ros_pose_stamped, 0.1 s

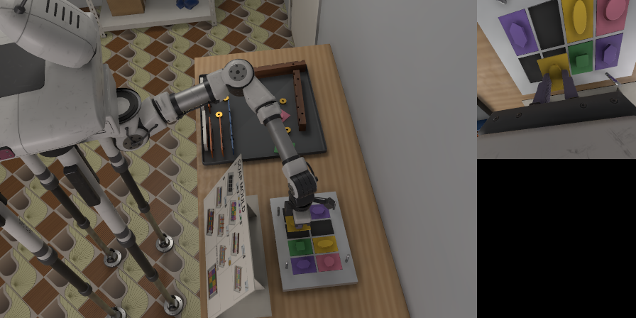R 684 -288 89, -1 0 -100, -14 -99 0, 23. Base. Camera 445 -861 1336, 7 56 -82, 97 -23 -7
pose: {position: {x: 0.6845, y: -0.2884, z: 0.0895}, orientation: {x: -0.998, y: 0.070, z: 0.003, w: 0.001}}
gripper: {position: 0.0226}
base: {forward: 0.0000, left: 0.0000, turn_left: 0.000}

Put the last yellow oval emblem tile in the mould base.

pose: {position: {x: 0.6845, y: -0.2891, z: 0.0627}, orientation: {x: -0.998, y: 0.069, z: 0.002, w: 0.000}}
gripper: {position: 0.0156}
base: {forward: 0.0000, left: 0.0001, turn_left: 0.000}
